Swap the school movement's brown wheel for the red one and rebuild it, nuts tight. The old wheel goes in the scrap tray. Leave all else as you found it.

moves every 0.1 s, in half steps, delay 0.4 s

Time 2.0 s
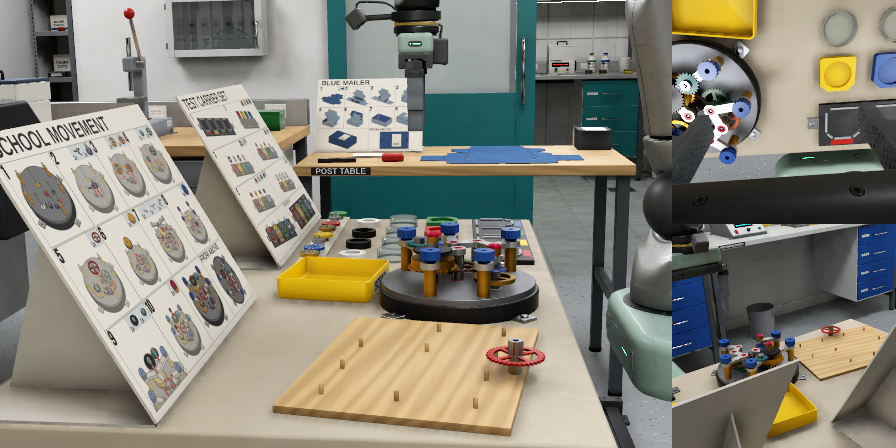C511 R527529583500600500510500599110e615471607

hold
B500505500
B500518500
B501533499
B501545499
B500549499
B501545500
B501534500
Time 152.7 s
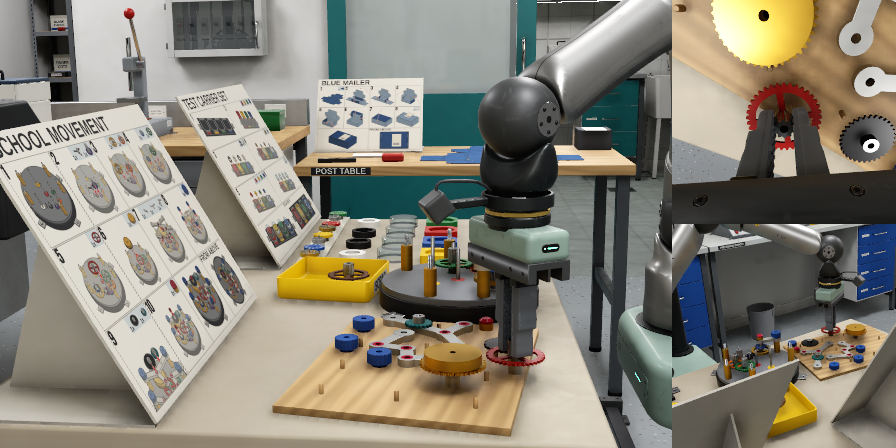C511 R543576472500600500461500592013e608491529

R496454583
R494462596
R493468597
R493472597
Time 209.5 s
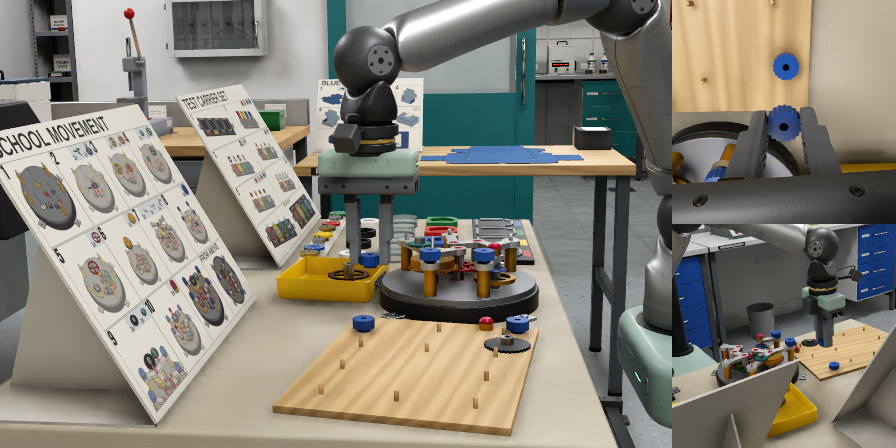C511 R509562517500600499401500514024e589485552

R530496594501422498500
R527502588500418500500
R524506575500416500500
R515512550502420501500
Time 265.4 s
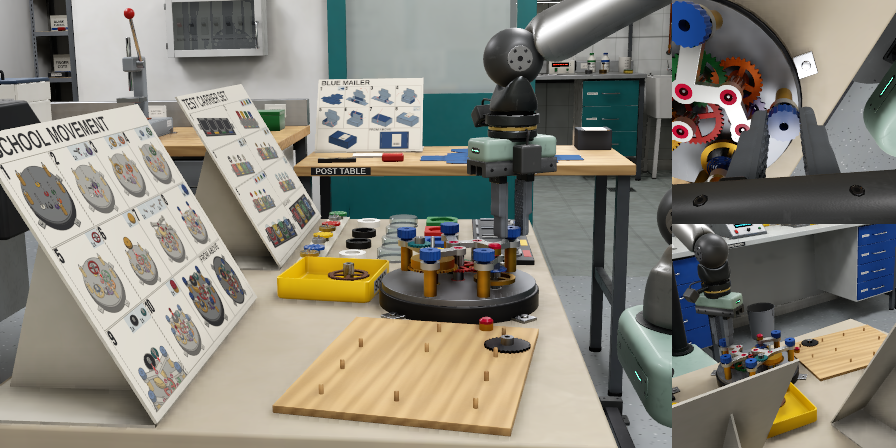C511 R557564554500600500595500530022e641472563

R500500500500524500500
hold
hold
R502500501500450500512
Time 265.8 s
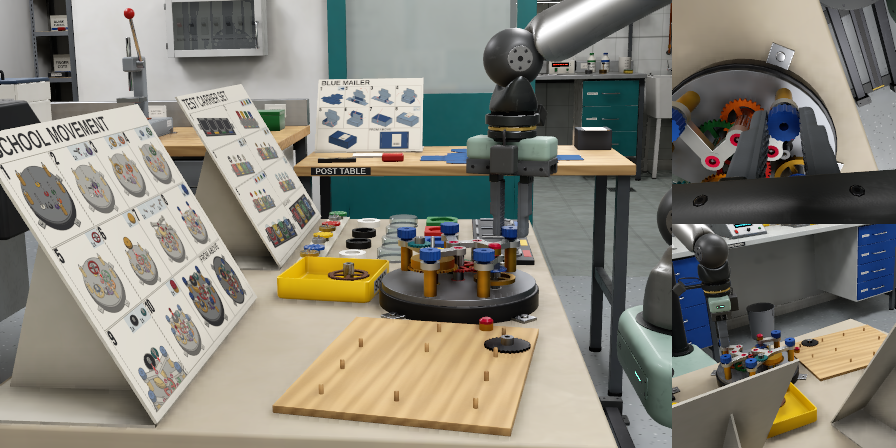C511 R557564555500600500585500447022e640472563

R502500501500402500500
R500500500500386500500
R500500500500384500500
R500500500500384500500
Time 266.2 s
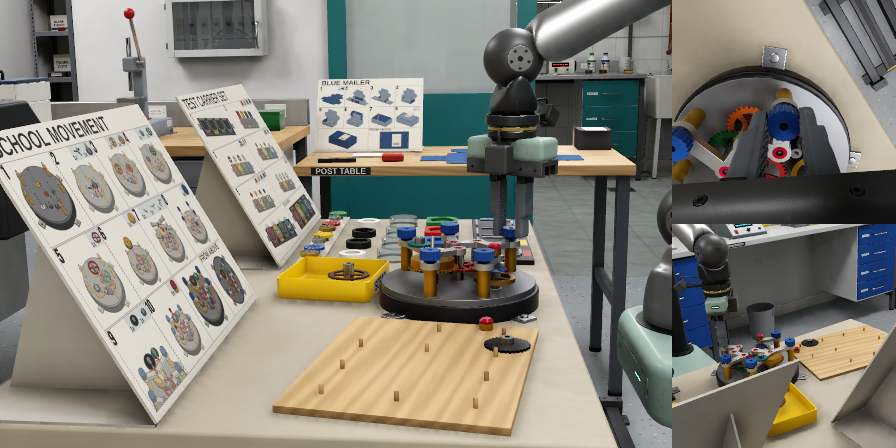C511 R557564555500600500578500438022e641472563

R500500500500382500500
R500500500500382500500
R500500500500384500500
R500500500500386500500
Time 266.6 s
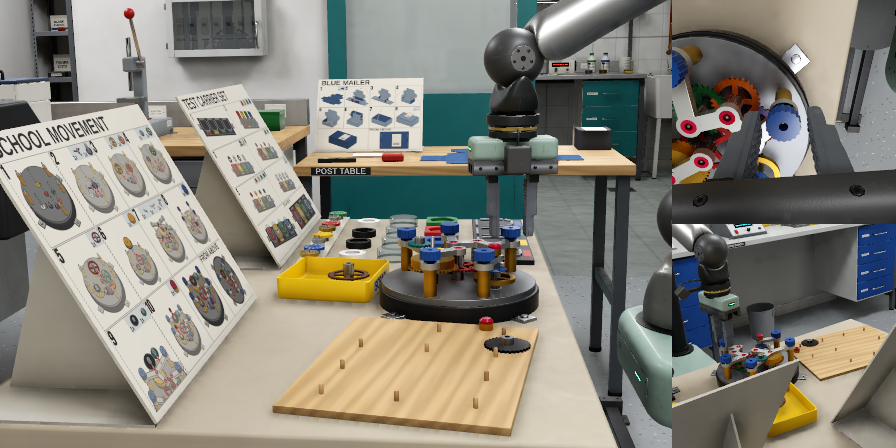C511 R557564555500600500600500503034e639470570

R500500500500384500500
R500500500500384500500
R500500500500384500500
R500500500500384500500
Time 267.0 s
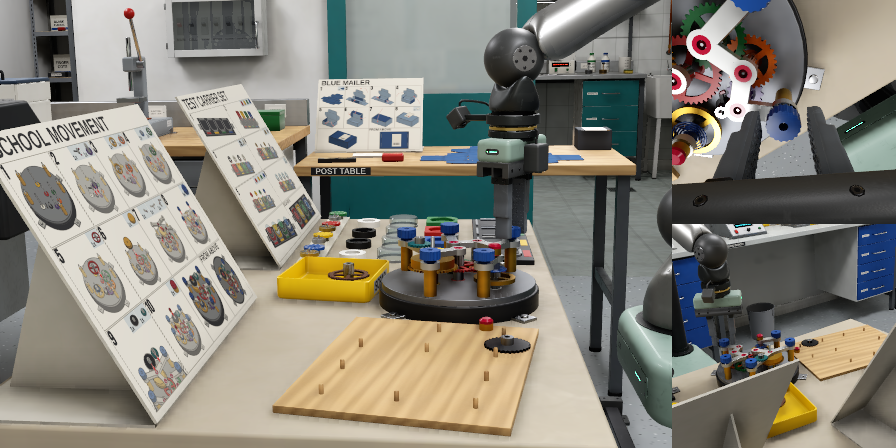C511 R557564555500600500551500586034e638470575

R500500500500384500500
R500500500502384501500
R500500500502384501500
R500500500500384500500
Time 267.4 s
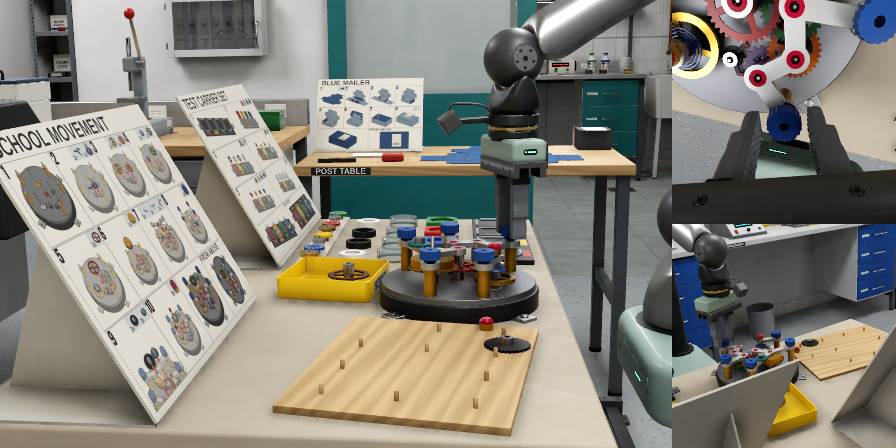C511 R557564555500600499465500594034e637469577

R499500502500384500500
R500500500500384500500
R500500500500384500500
R500500500500384500500
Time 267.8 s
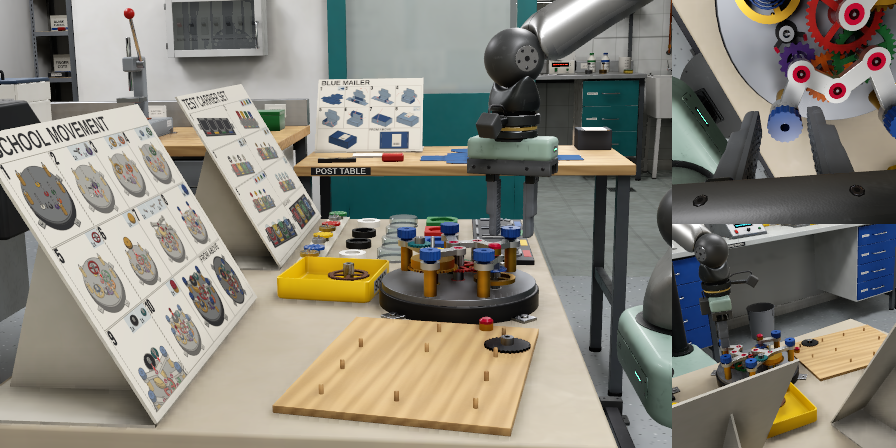C511 R557564554500600500405500532034e636469579

R500500500500384500500
R500502500500384500500e501500498
R500500500500400500466
R500500500500484500500
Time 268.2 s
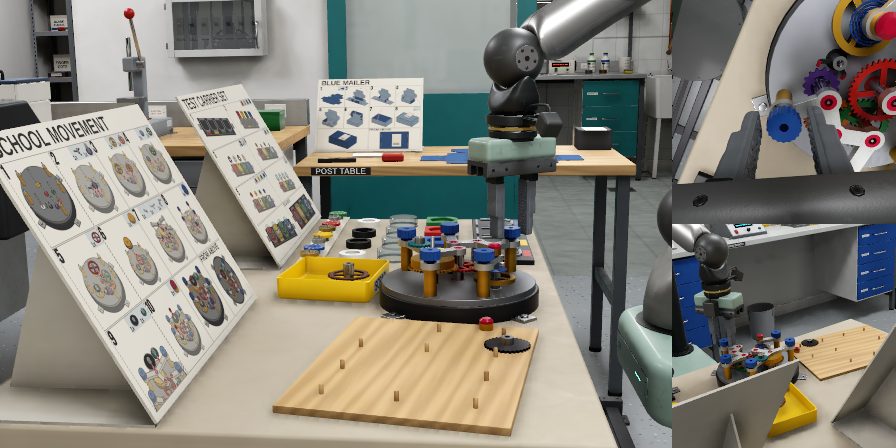C511 R557564555500600500410500456034e636469581

R500500500500570500500
R500500500500610500500
R500500500500618500500
R500500500500618500500
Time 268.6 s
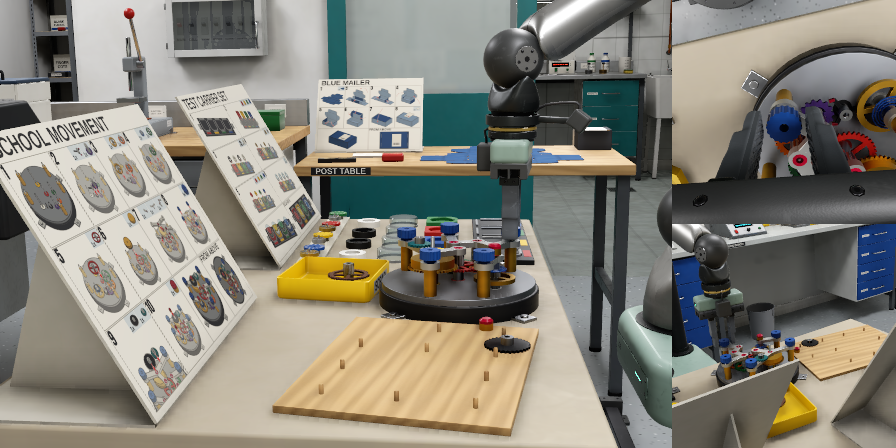C511 R557564555500600500483500401024e636469581

R500500500500618500500
R500500500500618500500
R500500500500618500500
R500500500500618500500
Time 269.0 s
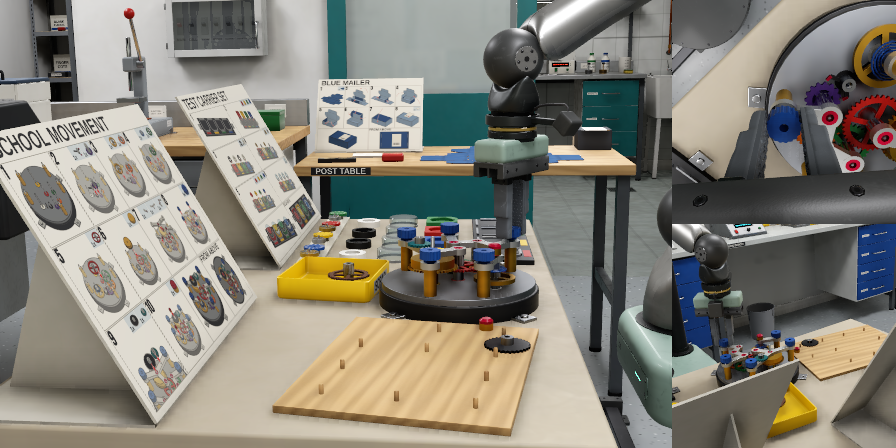C511 R557564555500600500424500435024e636469580

R500500500500616500500
R500498500500618500500
R502498501500618500500e506502485
R502498501500618500500
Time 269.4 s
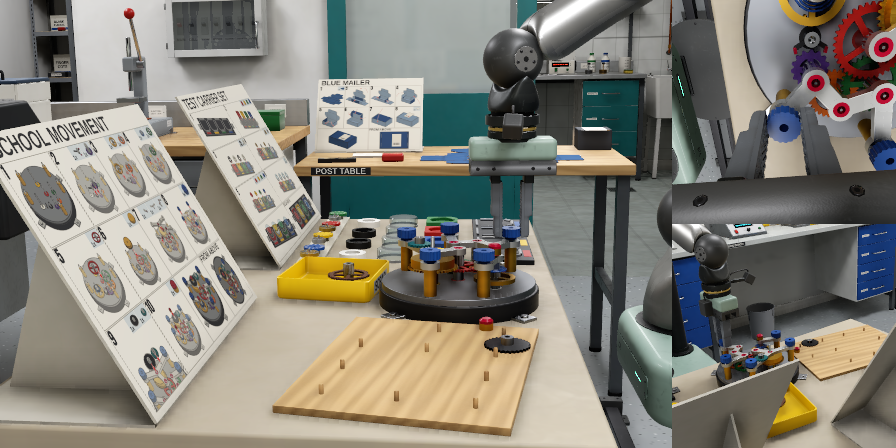C511 R557564555500600500402500519024e636469579

R502498501500618500500
R502498501500618500500
R502498501500616500500
R500498500500616500500
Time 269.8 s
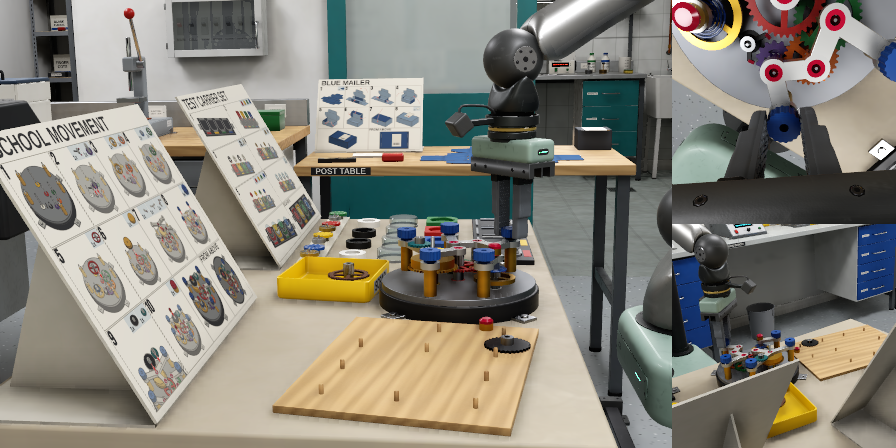C511 R557564555500600500454500589024e637469577

R500498500500618500500
R500498500500618500500e506502479
R500498500500618500500
R500498500500618500500
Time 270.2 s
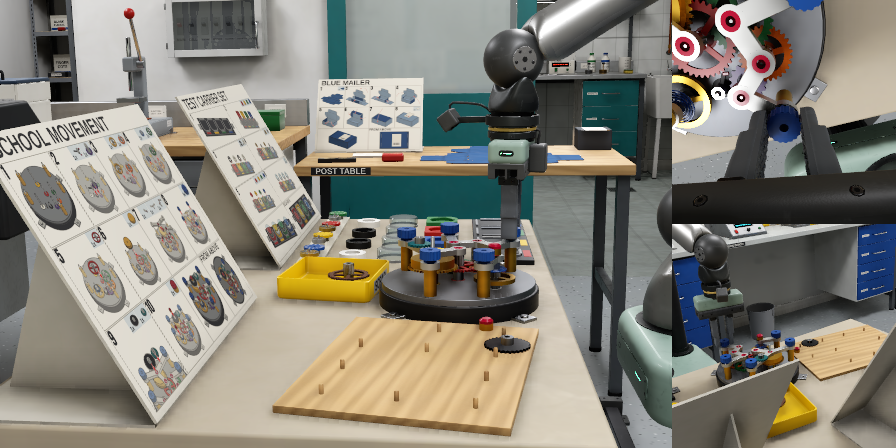C511 R557564555500600500540500592024e638470575

R500498500500616500500
R500498500500618500500
R500498500500602500510e507508468
R500498500500518500500
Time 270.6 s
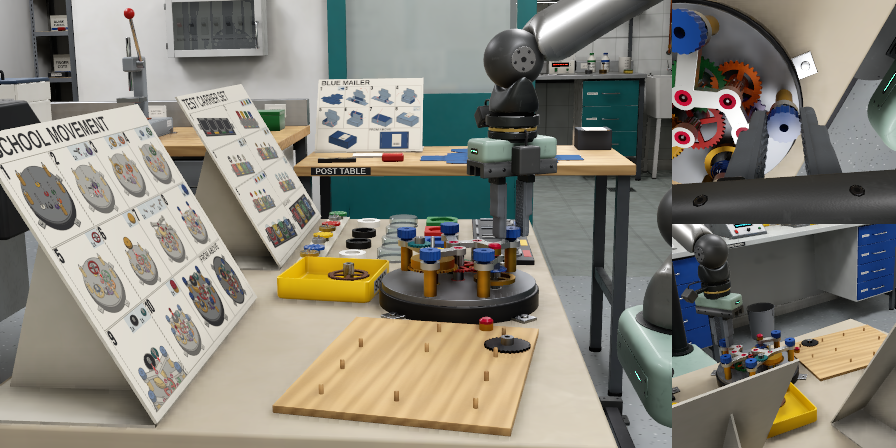C511 R557564555500600500597500525024e639470571

R500498500500428500500
R500500500500388500500
R501500498500382500500
R500502500500384500500
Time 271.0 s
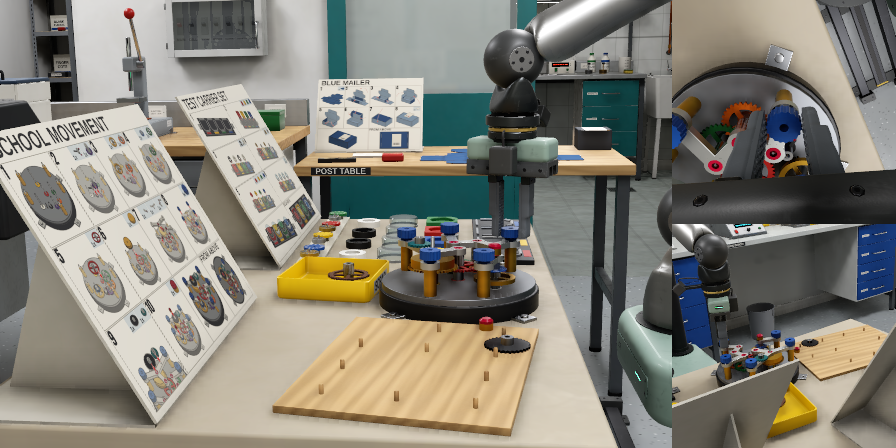C511 R557564555500600500587500451026e640471565

R500500500500384500500
R500500500501382498500
R500500500501382498500
R499500502500384500500
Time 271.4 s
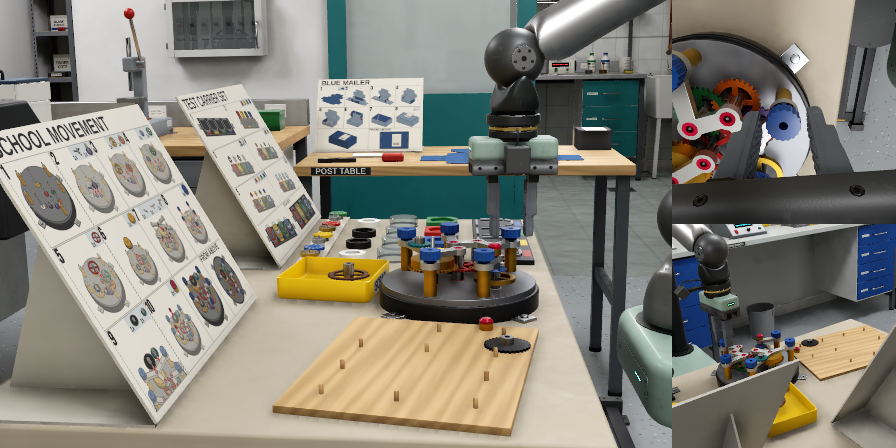C511 R557564555500600500599500511034e639470571

R502500501500384500500
R500500500500382500500
R500500500500382500500
R500500500500382500500
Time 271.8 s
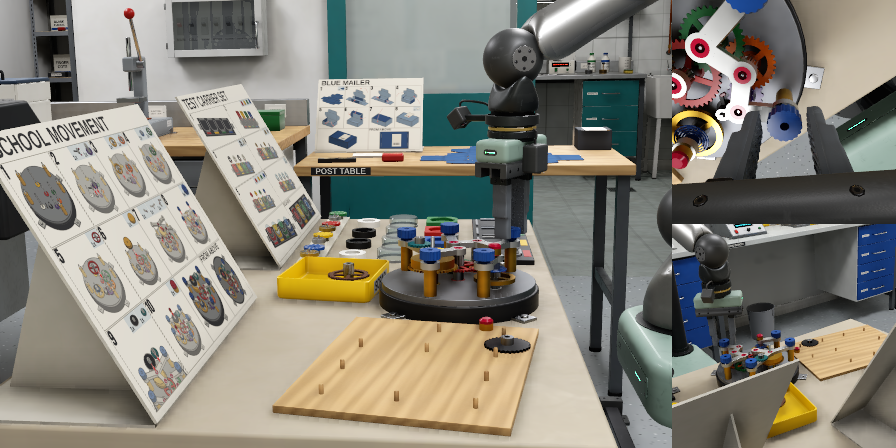C511 R557564555500600500554500584034e637470575

R500500500500384500500
R500500500500384500500
R500500500500382500500
R500500500500382500500
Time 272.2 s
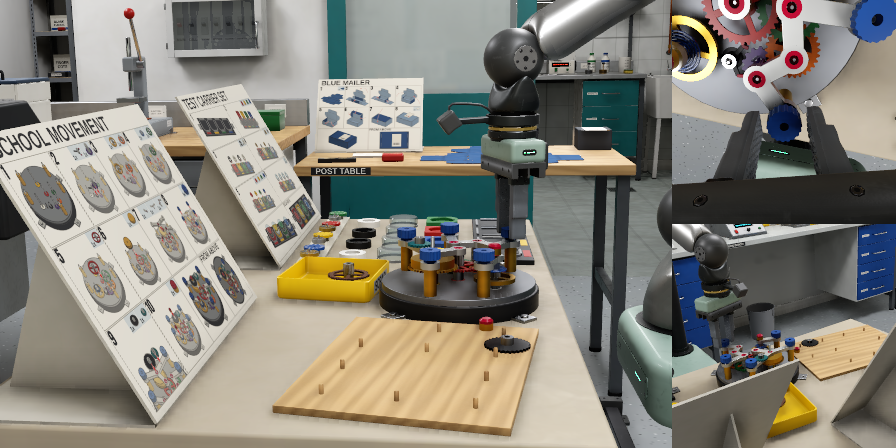C511 R557564555500600500478500598034e637469577

R500500500500382500500
R500500500500382500500
R500500500500384500500
R500500500500384500500
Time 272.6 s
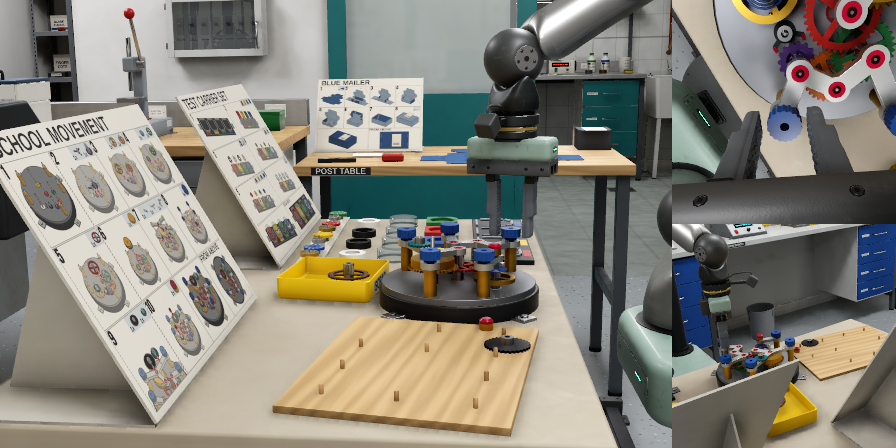C511 R557564555500600500410500544034e636469579

R500500500500384500500
R500500500500382500500e503500499
R500500500500390500500
R500500500500432500500
